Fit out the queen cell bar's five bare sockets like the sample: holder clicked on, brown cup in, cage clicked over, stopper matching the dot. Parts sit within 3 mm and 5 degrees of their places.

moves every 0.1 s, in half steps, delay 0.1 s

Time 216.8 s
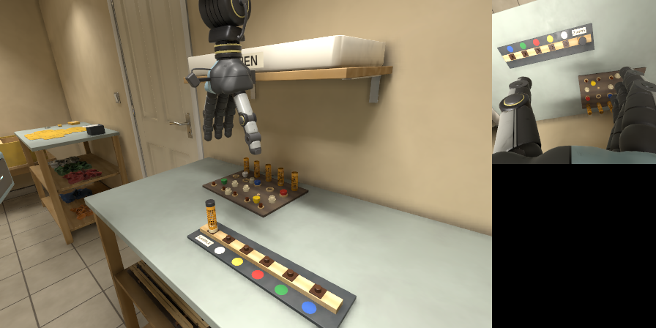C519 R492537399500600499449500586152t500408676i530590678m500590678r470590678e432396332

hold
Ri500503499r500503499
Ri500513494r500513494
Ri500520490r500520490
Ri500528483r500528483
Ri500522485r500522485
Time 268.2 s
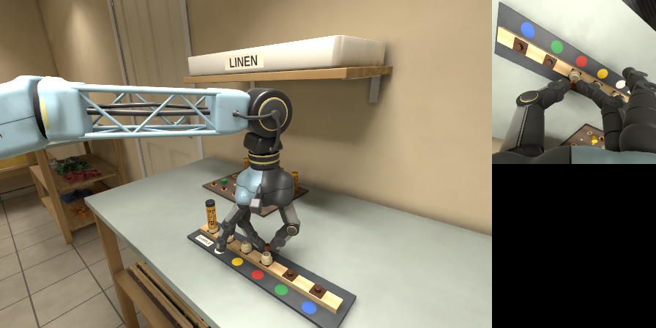C519 R508587363500600500404500529008t500482676i530594676m500513678r470596676e401516320

R500500500
hold
hold
hold
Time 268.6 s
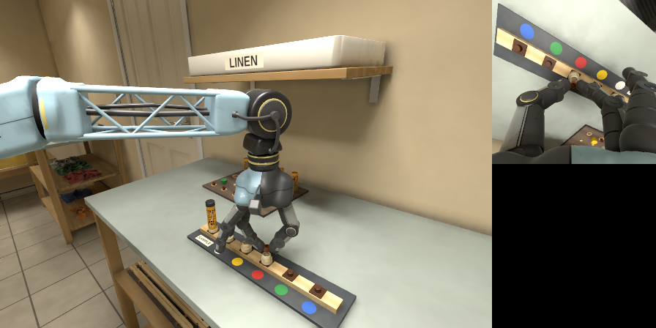C519 R508587363500600500404500530008t500482676i530594676m500513678r470596676e401516320

R498502501
R497506499
hold
hold
R500502500
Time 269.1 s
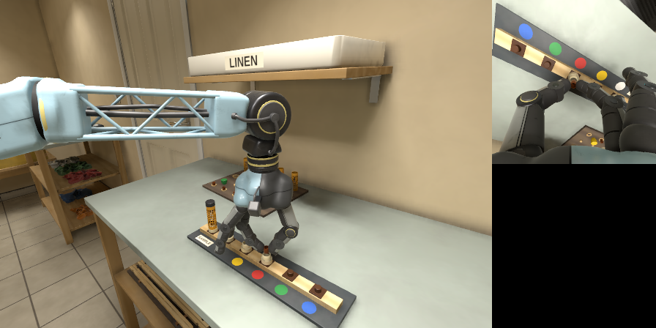C519 R508588363500600500404500530008t500482676i530594676m500513678r470596676e400516320

hold
hold
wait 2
R501502497
R501506497
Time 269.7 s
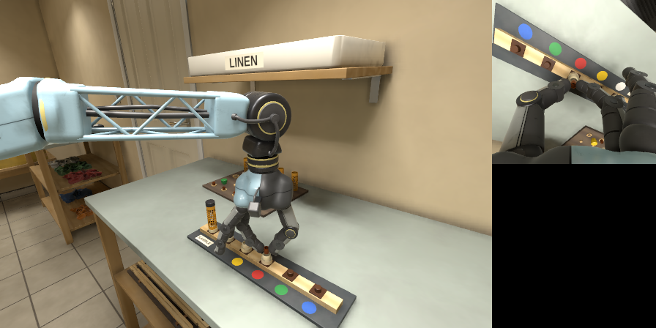C519 R508588363500600500404500530008t500482676i530594676m500513678r470596676e400516320

R500510500
R498508501
R500506500
hold
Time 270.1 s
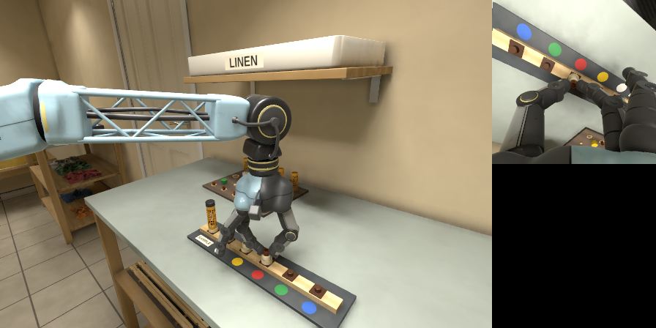C519 R507590363500600500404500530008t500482676i530594676m500513678r470596676e400516320

hold
hold
R500500500499496498500t500504498m500494498r500499500
R500500500499492498500t500501499m500498499
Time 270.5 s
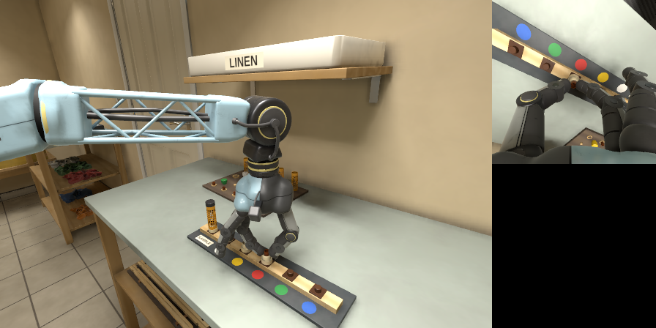C519 R508590363500600500404500529008t500482676i530594676m500513678r470596676e400516320

Rt500499500m500501500r500501500
Rr500501500
Rt500499500m500501500
R500496500t500499500
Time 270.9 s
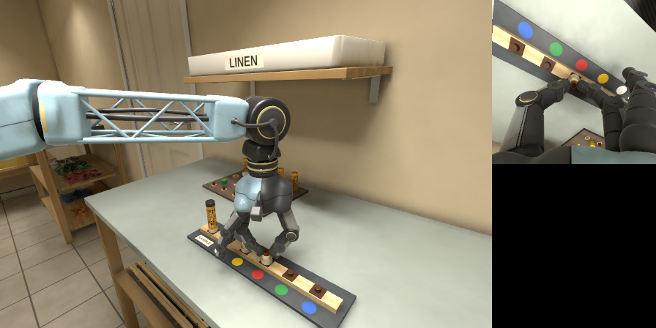C519 R508590363501600499403501526011t500481676i530594676m500515678r470596676e400516320

R500482500t500496500m500503500
R502466506t500493500i500510495m500507500r500509495
R509464525503498501500t500490500i500517491m500511500r500517490
R520476549507496500500t500489500i500517491m500512500r500517490e526506514
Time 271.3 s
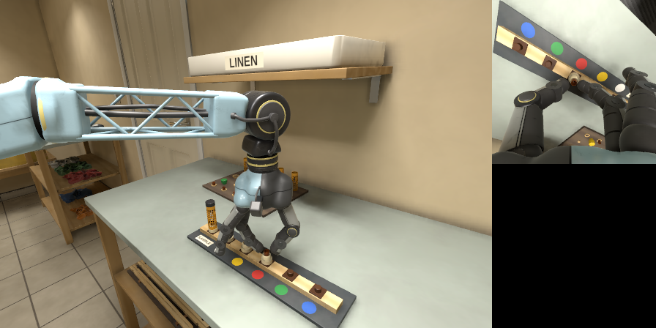C519 R508585364501600500403501526020t500477676i530599674m500519678r470600674e401516320

R528498575512492500500t500491500i500516490m500510500r500516489
R527512597513490498500i500514490r500513490
R527522607516490499500i500511491r500510492
R520522611518490498500
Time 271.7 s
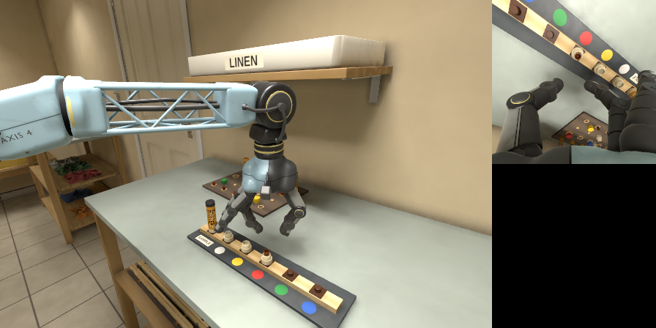C519 R513585380501600507402499521040t500467676i530620661m500530678r470620661e410518325

R510520610518490498500r500503497
R502516613518488498500i500504496
R492512613519490500500
R486508614519490500500r500501499
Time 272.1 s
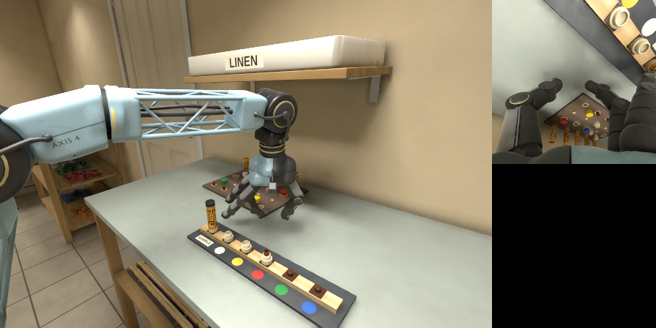C519 R515589403500598518401498513042t500466676i530621660m500531678r470624657e418521329

R478504612519490500500
R473502613519490500500
R470500611517492501500
R465498611514492500500
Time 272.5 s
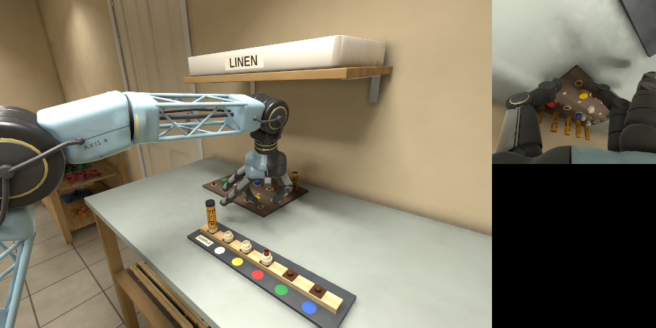C519 R511590425498596530400496507042t500466676i530621660m500531678r470624657e422523334

R462500611
R461500609
R462500603
R466502591
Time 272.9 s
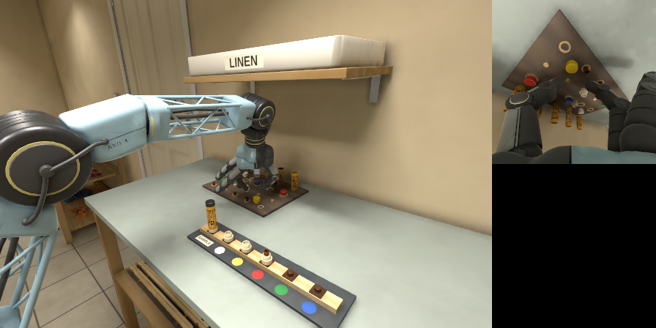C519 R503589448497594533400496504042t500466676i530621660m500531678r470624657e426527342

R470504572
R478506550
R488506529
R494506513
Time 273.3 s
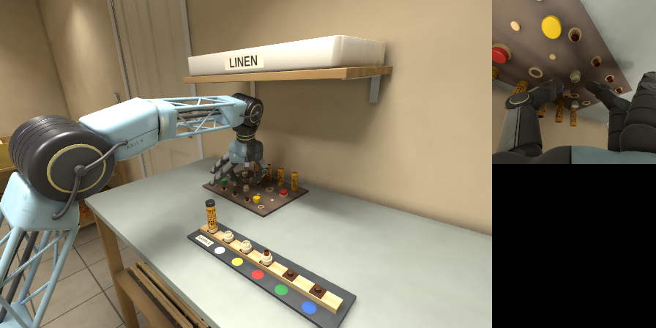C519 R498591461497594534400496504042t500466676i530621660m500531678r470624657e428529348

hold
hold
hold
hold
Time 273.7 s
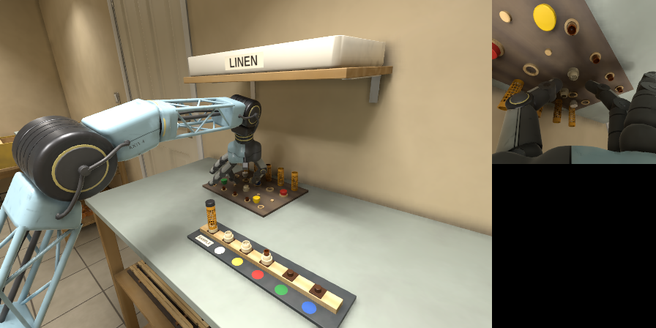C519 R497591462498594534400496504042t500466676i530621660m500531678r470624657e428529348

R500512500t500502500i500503497m500498500
R500524500t500505500m500495500
R500528500m500495500
R500522500t500505500m500495500
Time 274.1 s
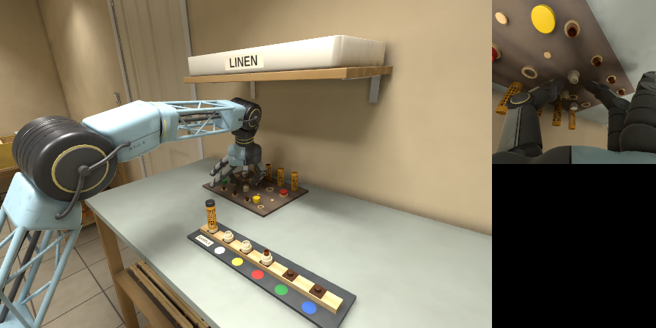C519 R497595462497594534400496504035t500470676i530621661m500527678r470624657e428529348

R500512500t500505500m500495500
R500508500t500505500m500495500
Rt500505500m500495500
Rt500505500m500495500
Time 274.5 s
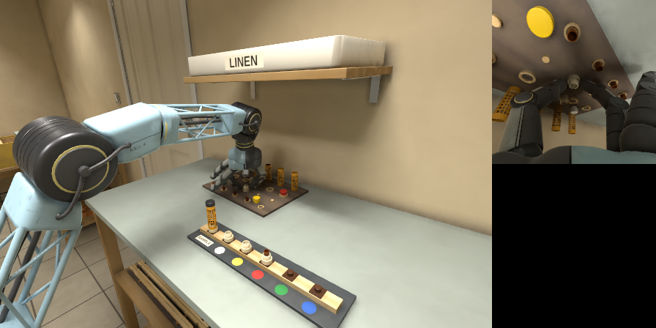C519 R497597462498594534400496504022t500475676i530620661m500521678r470624657e428529348

Rt500505500m500495500
Rt500505500m500495500
Rt500505500m500495500
Rt500501500m500497499r500500501
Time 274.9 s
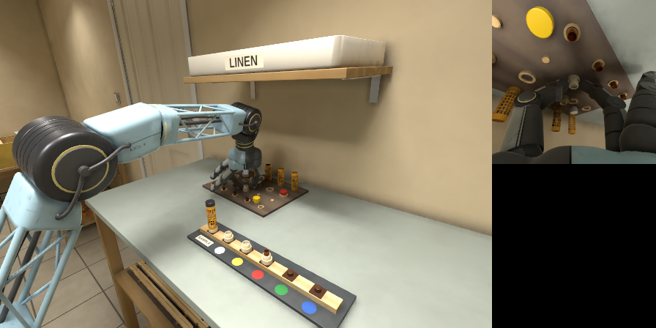C519 R497597462498594534400496504016t500479676i530620661m500518679r470625657e428529348

Rt500502499i500501499m500494498r500496503
Ri500498501m500494497r500493506
Rt500505498i500497502m500493497r500493506
R502494499i500498502m500493498r500493505
R504480495r500492506
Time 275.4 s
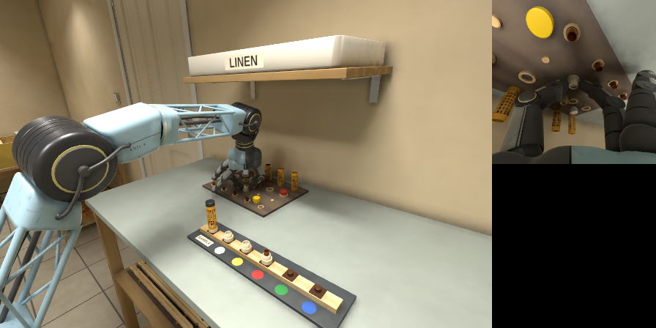C519 R497597462497594534400496504014t500479676i530613667m500517678r470617663e428529348

R517470482500508500500i500502499r500492506
R534468461500520500500r500493504
R551476436500530500500t500504499m500495498
R562484416500536500500i500501499r500499501
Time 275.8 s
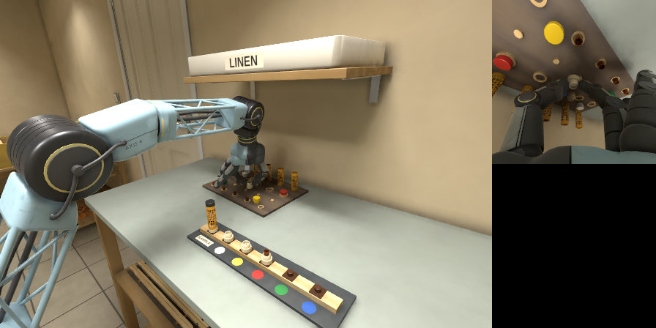C519 R504591455502594534401496515014t500479676i530615666m500517678r470608669e426528345

R566488407500538500500r500502499
R562490402500540500500
R556492399500534500500i500499501
R550494393500520500500
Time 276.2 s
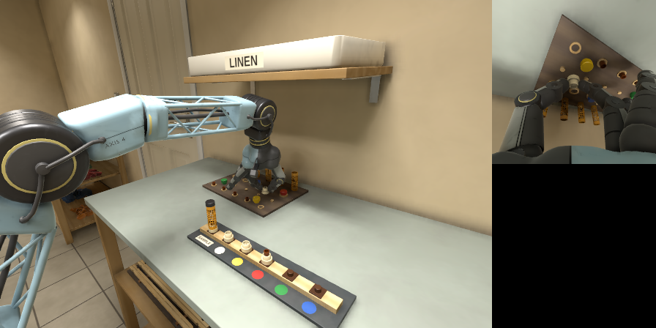C519 R516589436510594533409496540014t500479676i530615665m500517678r470609668e422524337

R545496389500508500500
R535496386i500501499
R524492384
R519492383497500499500
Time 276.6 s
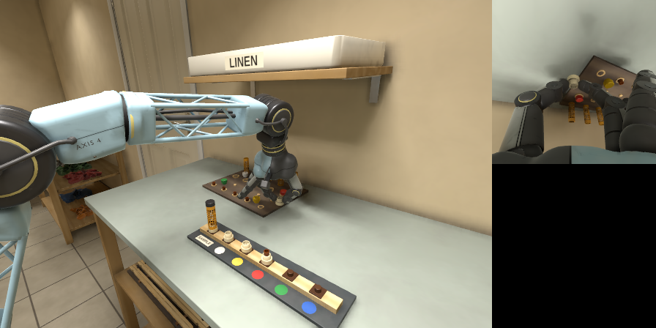C519 R523588413511594533410495543014t500479676i530613666m500517678r470609668e418521329

R513492381
R506492381
R498492380
R494490382
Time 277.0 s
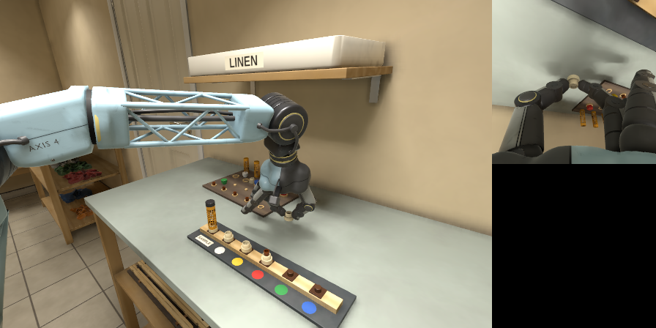C519 R525587389512594533410496544014t500479676i530612667m500517678r470609668e410518322

R490488382t500505499i500503498m500493498r500498501e455488486
R484488381i500502498r500497502e453488490
R480488389e455490489
R479494394i500501499r500498502e461492487
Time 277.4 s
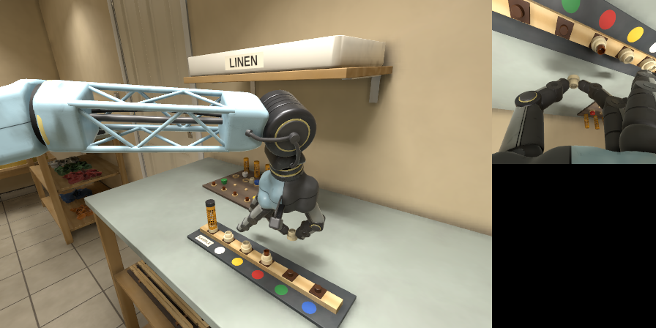C519 R522584366512594533410496544014t500480676i530611668m500517679r470607670e401516319

R482504414r500499501
R484518439
R491524465
R495518484t500503499i500505496m500494498r500501499
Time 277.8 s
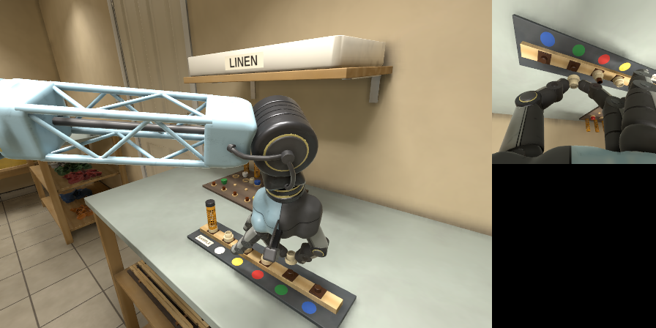C519 R519587352511594533410496543014t500480676i530610669m500517679r470606671e396515317

R499510496i500506496r500502498
Rr500503498
hold
R500500500
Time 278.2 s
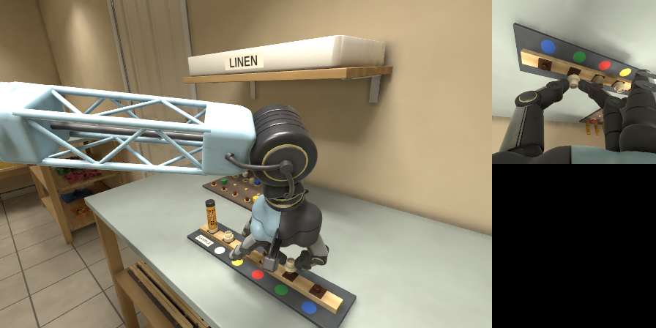C519 R519588351511594532410496544014t500480676i530613666m500517679r470609668e396515317

hold
hold
R499508503t500506498m500490497r500499501
R499516503t500508497i500499501m500488495r500494504
R499524503i500497502m500487495r500492505
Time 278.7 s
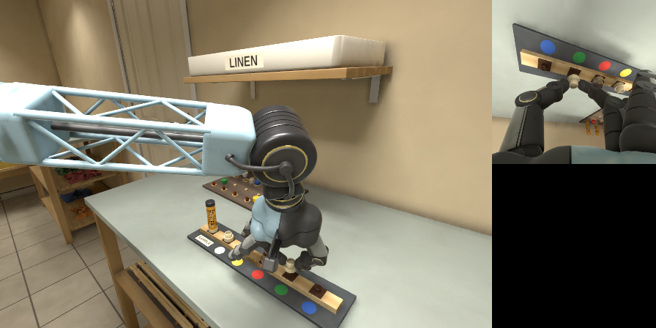C519 R519590352511594532410496544013t500480676i530613667m500516678r470607671e396515317

R500526500i500496503
R500528500t500508497r500495503
R500530500t500510497i500497502m500485495r500496502
R501534502t500507498i500499501m500488496
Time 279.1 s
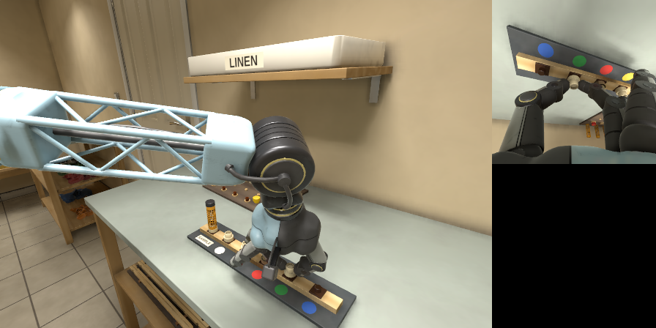C519 R518593352512594532410496544013t500481675i530610669m500517678r470601674e396515317

R501536502t500505499i500503498m500491498r500502498
Ri500506496r500507495
R501530502i500506495m500491498r500510494
Ri500506495r500510494
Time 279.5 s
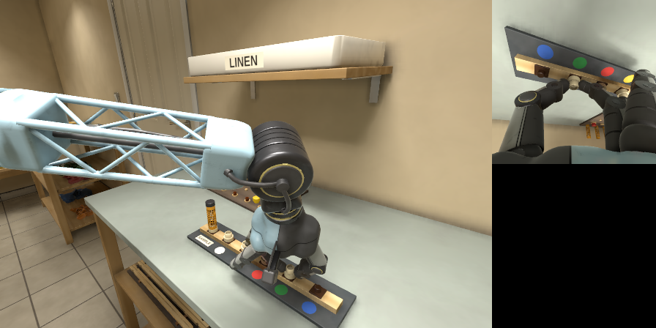C519 R519594352512594533410497543014t500480675i530612667m500517678r470605671e396515317

Rr500508496
Ri500506495r500505497
Ri500507495
hold
R501522502t500503499i500503498m500495499
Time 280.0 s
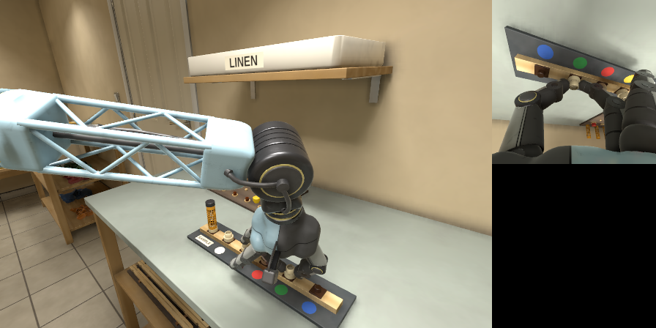C519 R519594352512594533410497543014t500480675i530614666m500518677r470613666e396515317

R500508500t500499500i500497502m500499500
R500502500m500501500
Rt500499500
Rt500499500i500498502m500501500
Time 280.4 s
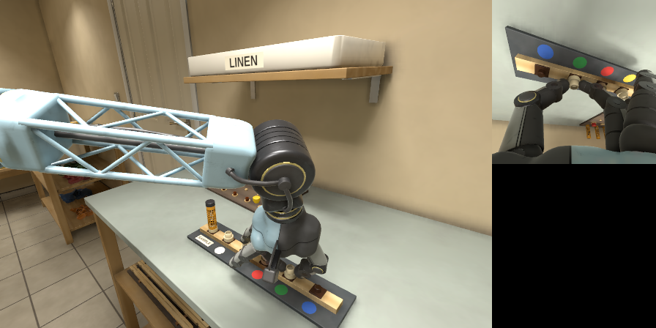C519 R519593352511594532410496543016t500479675i530612667m500518678r470613666e397515317

Rt500498500i500498502m500502500
R500496500499500498500t500495500i500499501m500505500
R498482501t500495500i500501499
R498468501498500497500
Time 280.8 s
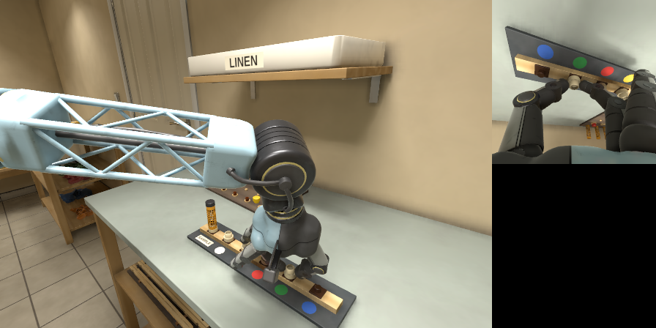C519 R519593352512594532410497543021t500477675i530611668m500521677r470613666e396515317

R498466501497500495500i500507495r500505496
R498474501t500499501i500506495r500508494
R498484501i500513490m500500501r500509493
R500492500r500507495
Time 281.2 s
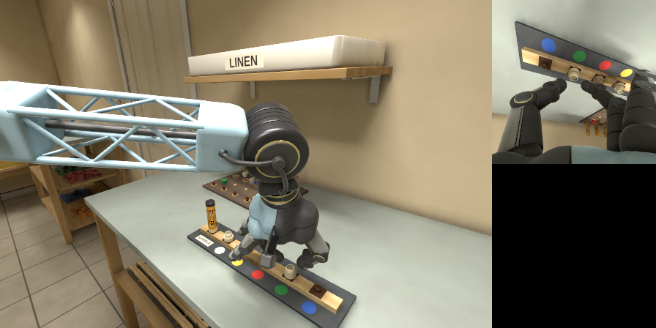C519 R518587352514594530410499543026t500474675i530613667m500524677r470619662e394514317

R500496500
Rr500502498
Ri500505496
hold
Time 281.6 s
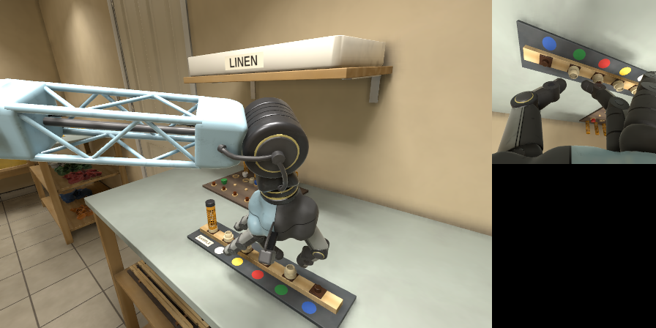C519 R518586352514594531410499544027t500474676i530621660m500524678r470622659e394514317

Rt500502500m500498500
Rt500505500m500494500
Rt500505500
Rt500505500m500494500
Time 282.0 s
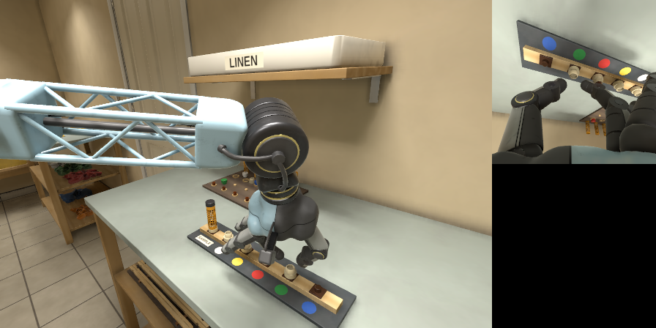C519 R518586352514594531410499544021t500476676i530625657m500520678r470622660e394514317

Rt500505500m500494500
Rt500505500m500494500
Rt500505500m500494500
Rt500505500m500494500
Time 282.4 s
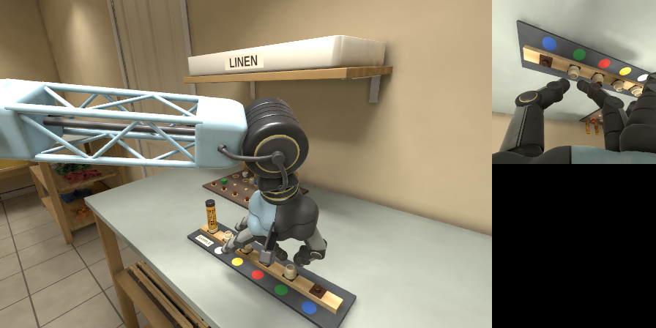C519 R518586352514594531410499544008t500482676i530625657m500514679r470622660e394514317

Rt500505500m500494500
Rt500505500
Rt500505500
Rt500503498i500499500m500494497
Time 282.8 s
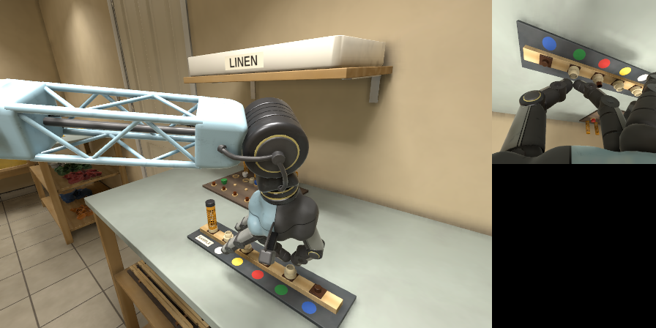C519 R518586352514594531410499544000t500487676i530625657m500508679r470622660e394514317

Rt500514493i500496503m500477488r500500499
Rt500510496i500493506m500483492r500491507
Rt500504499i500492506m500494498r500488509
Rt500501499i500492506m500497498r500494504
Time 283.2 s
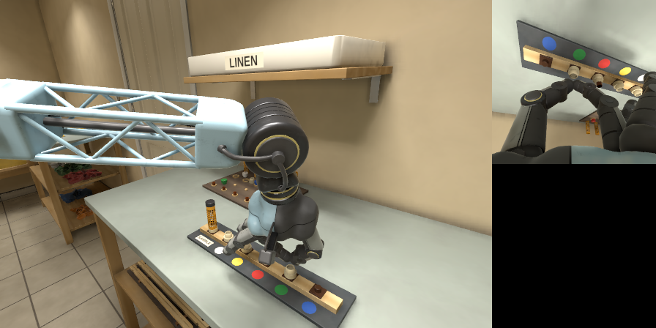C519 R518586352514594531410499544000t500488676i530619662m500507678r470611668e394514317

R500502500i500492506r500502498
R502508499i500494504m500496498r500508495
R502514499i500494504r500509493
R502518499i500497502r500508494
